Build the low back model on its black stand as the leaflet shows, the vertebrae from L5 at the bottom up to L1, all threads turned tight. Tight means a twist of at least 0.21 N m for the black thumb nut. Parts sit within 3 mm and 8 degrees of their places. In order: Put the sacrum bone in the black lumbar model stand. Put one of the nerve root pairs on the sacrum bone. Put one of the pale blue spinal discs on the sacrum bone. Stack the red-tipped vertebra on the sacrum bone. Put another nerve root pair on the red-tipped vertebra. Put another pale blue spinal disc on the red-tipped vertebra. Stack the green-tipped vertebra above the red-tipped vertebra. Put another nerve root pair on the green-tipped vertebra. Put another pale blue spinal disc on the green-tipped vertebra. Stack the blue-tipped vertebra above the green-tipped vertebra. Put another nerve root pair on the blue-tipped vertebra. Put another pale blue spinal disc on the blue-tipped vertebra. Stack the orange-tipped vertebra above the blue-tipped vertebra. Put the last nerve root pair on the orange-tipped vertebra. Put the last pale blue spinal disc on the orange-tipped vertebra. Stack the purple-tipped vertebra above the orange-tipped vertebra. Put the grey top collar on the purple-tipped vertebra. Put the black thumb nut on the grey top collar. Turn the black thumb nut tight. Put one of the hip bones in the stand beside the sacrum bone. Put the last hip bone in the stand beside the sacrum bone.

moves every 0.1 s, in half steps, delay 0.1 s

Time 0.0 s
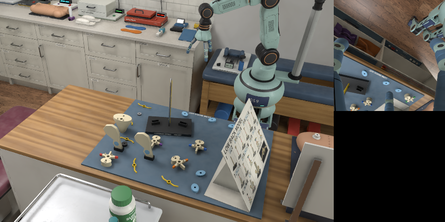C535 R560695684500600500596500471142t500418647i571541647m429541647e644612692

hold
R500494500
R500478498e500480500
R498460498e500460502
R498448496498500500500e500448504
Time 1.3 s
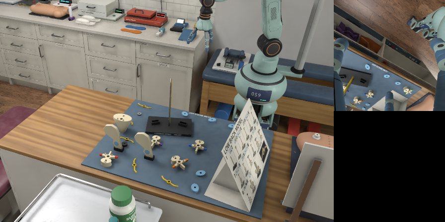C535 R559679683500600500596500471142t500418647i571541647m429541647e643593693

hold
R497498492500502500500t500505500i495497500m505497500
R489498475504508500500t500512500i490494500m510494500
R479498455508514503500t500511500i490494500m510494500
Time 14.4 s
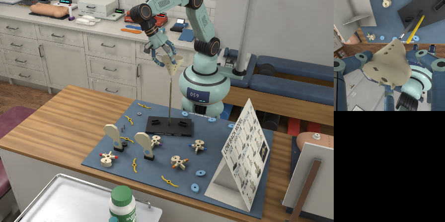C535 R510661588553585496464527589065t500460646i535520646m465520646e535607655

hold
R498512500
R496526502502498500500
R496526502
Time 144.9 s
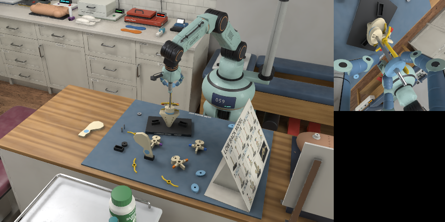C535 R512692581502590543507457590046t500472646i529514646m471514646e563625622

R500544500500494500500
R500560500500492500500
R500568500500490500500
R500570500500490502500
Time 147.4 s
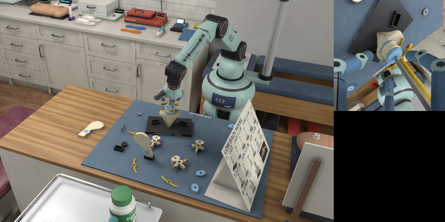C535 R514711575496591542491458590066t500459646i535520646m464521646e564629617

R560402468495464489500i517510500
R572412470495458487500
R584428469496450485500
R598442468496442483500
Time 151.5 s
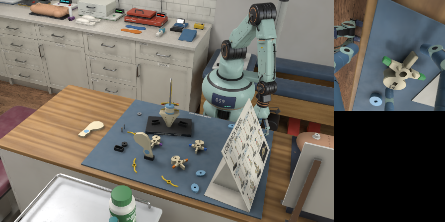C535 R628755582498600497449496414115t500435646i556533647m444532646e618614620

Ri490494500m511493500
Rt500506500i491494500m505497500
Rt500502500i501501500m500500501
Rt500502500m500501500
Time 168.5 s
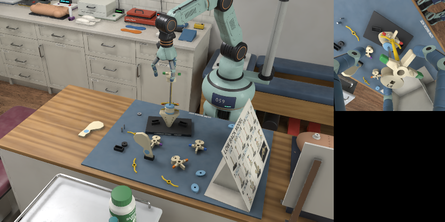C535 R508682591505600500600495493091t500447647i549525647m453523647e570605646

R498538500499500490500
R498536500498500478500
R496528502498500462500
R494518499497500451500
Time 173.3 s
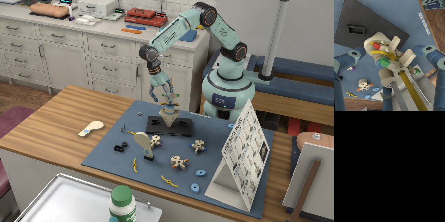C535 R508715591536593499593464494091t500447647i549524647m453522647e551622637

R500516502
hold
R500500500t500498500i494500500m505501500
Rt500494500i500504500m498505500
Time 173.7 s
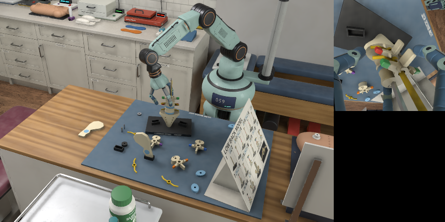C535 R508719591536593498593464495091t500447647i549524647m453523647e550623637

Rt500491500i505507500m493508500
Ri506507500m493508500
hold
Ri502501500
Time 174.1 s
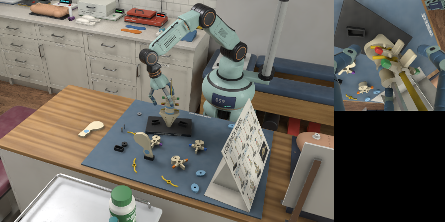C535 R508719591536593498593464494108t500438647i553531647m447530647e550623637

hold
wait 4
R492480501
R486462500
R484454500
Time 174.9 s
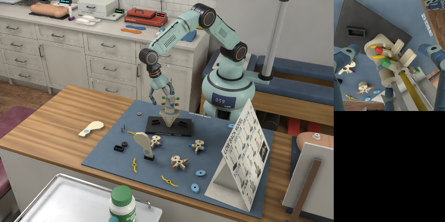C535 R507717591536593498593464494110t500438647i555531647m445531647e550623637

R484458500
R490474501
hold
hold
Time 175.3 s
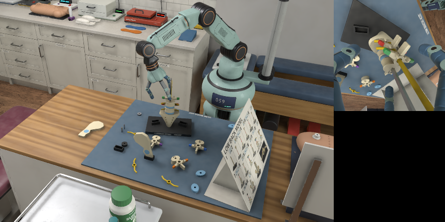C535 R504709591536593498593464495110t500438647i555531647m445531647e550622638

hold
Rt500497500i502501500m498501500
Rt500490501i508505501m492505501
Rt500488501i513508500m487508500
Rt500485500i513508500m487508500
Rm492505499
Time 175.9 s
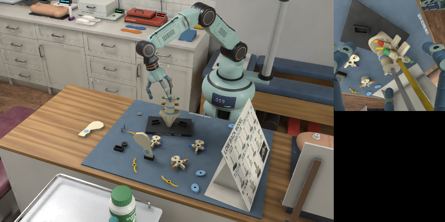C535 R504709591536593498593464494129t500428647i563536647m437536647e550622638

Rt500494499
Ri501500500
hold
R500498500t500506500i495497500m505497500
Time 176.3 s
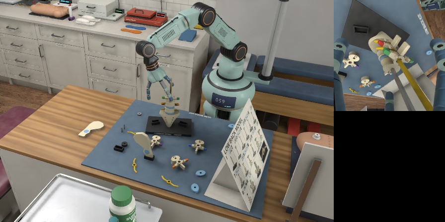C535 R504709591536593498593464494142t500418647i571541647m429541647e550622638

R500490496504506500500t500513500i490494500m510494500
R503482492508514503500t500512500i491495499m510494500
R505470487510524503500t500509500i492495499m509494500
R508460483514532503500t500506500i491495500m510494500
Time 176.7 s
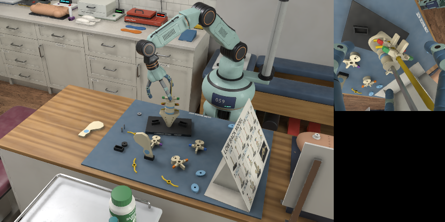C535 R504707590535594499593465489126t500430647i562536647m439536647e551622638

R512450479518540504500t500505500i490494500m510494500
R515442477520546504500t500505500i490494500m510495500
R516440478519548506500t500506500i490495500m510494500
R516442480519548506500t500507500i490494500m510494500
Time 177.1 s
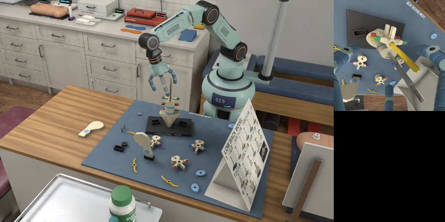C535 R507696586532595501586471459104t500437647i551529647m450529647e554619637

R518440482517548506500t500508499i490494499m510494498
R520440482517548506500t500509500i490494496m510494494
R520440484517550508500t500509500i490494491m510494490
R522442486515550508500t500509500i488493487m511494488
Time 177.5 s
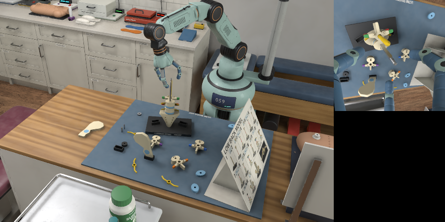C535 R510683582528596503566483427078t500447646i538522645m463521645e559617636

R524442486513550507500t500511494i490494490m510495491
R523444488513548507500t500512491i491495495m509495496
R521446488513548507500t500512488i491495499m508495499
R519454490513550507500t500512491i489494499m510494500
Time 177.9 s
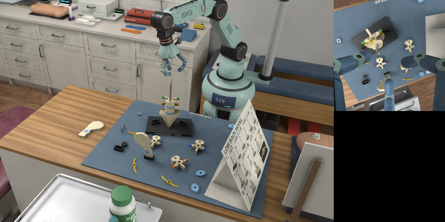C535 R515671579523597504535496407049t500461641i525514633m476514633e563613636

R517466490513550507500t500509495i495497500m505497500
R515476488511550507500t500506498i495497499m505497499
R512488483509550507500t500505500
R508496481509550509500t500504500i498499500m502499500
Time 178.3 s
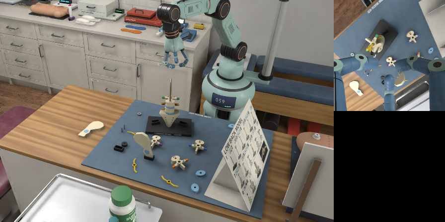C535 R519663577519598505498506400028t500473633i517509633m484509633e566612636

R502510478509550509500t500508500
R498522478507550509500
R495534473507552509500t500505500
R493544473505550509500t500501499i497498498m503498498
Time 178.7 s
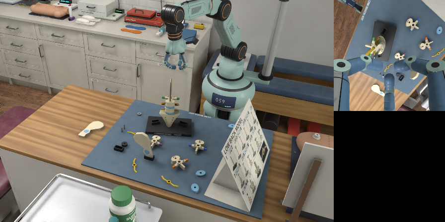C535 R519664572514599506461511409020t500481633i515508633m485508633e567613633

R491554471505548509500t500499500i499500500m501500500
R489562471505546509500t500501500
R489566473503542506500i501501501m499501501
R489568475501540506500
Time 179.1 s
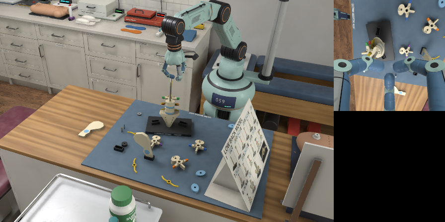C535 R517676566510599506430511430017t500482632i513508632m487508632e566617629

R490568477501540508500
R492568479501538508500
R492568479501538508500
R494570479501538506500
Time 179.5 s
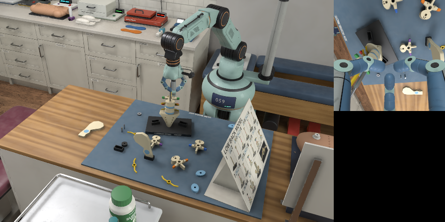C535 R515691561506600505412508454017t500483632i514508633m486508633e565621625

R496570479501538506500
R498566484499536506500
R497540490499522506500
hold
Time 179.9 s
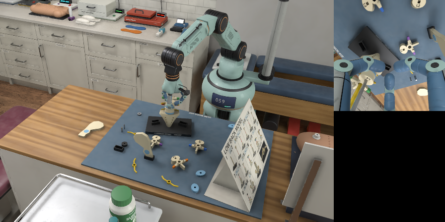C535 R514706557503600505402504481017t500483632i514508633m486508633e563625621

hold
hold
R501530494500516502500
R501560488500532504500
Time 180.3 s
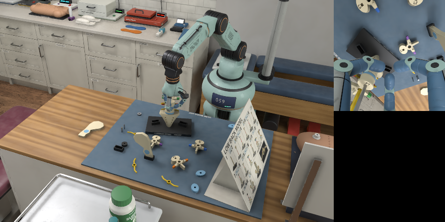C535 R514707556502600505401503484017t500483632i514508633m486508633e564626621

R502574486499538506500
R502572486497538508500
R503572488497540508500
R505570490497538506500
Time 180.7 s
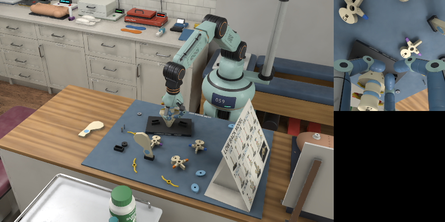C535 R514722553499600504401499510017t500483632i514508633m486508633e563630617

R507564493497534506500
R507554493498528504500
R507542495498522504500
R504528498498516502500
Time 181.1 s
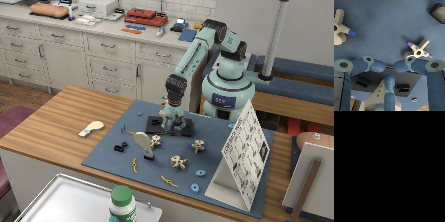C535 R515736552496600504406495535017t500483632i514508633m486508633e562635614

R502512500498508502500
hold
R500500500500500500500
hold
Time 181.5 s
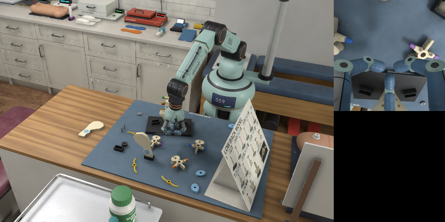C535 R516739551495600503409495542017t500483632i514508633m486508633e562636613

hold
B500496500
B500491500
B500484500
B501478500
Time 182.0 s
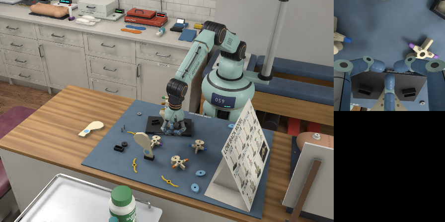C535 R515739552495600503409495542017t500483632i514508633m486508633e561636613

B501473500
B501469500
B501467500
B501466500
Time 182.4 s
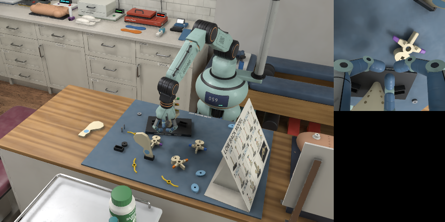C535 R504739555495600503409495542017t500483632i514508633m486508633e550636617

B501466500
B501466500
B501470500
B500474500
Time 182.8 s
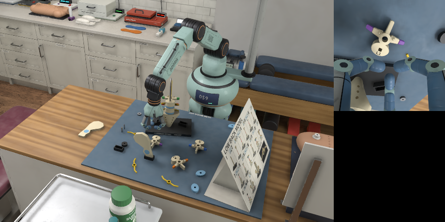C535 R489739560496600503409495542017t500483632i514508633m486508633e536636621

B500478500
B500484500
B501490500
hold
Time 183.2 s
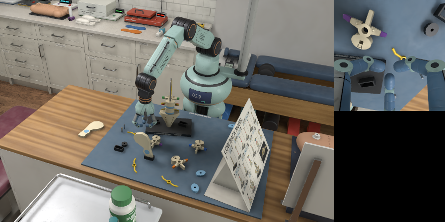C535 R480739563496600503409495542017t500483632i514508633m486508633e527636625

hold
hold
hold
hold
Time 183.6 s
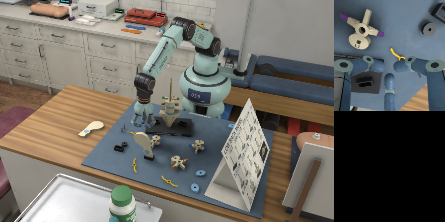C535 R480739563495600503409495542017t500483632i514508633m486508633e526636625

hold
hold
R500502500
R496520502
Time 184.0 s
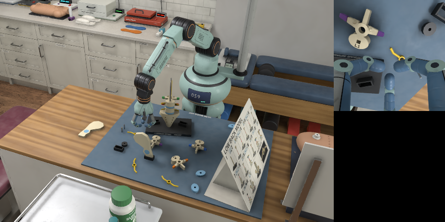C535 R479739563496600503409495542017t500483632i514508633m486508633e526636625

R491538505500502500500
R489546507
R489540505
R496526504
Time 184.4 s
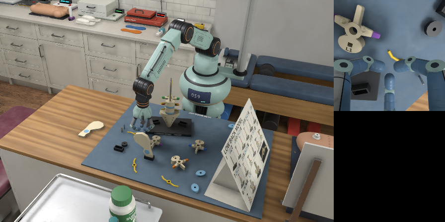C535 R477747564496600503410495543017t500483632i514508633m486508633e524640624

hold
R500500500
hold
R500502500
R500516500
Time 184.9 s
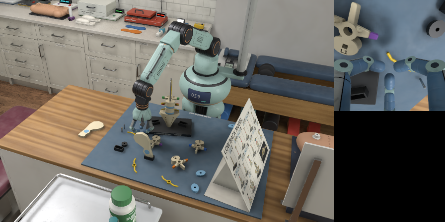C535 R477749564496600503410495543017t500483632i514508633m486508633e523641623

R498530500
R498538500
R498536500
R498532500
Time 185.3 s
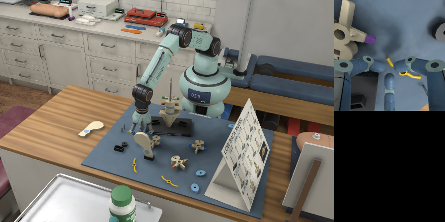C535 R477756564496600503410495543017t500483632i514508633m486508633e522644622

R500526502
R500514502
R500506500
hold
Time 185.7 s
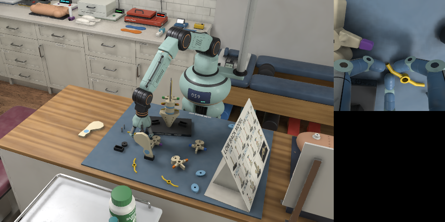C535 R477760565496600503410495543017t500483632i514508633m486508633e521648621

hold
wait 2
R500502500
hold
R500502500
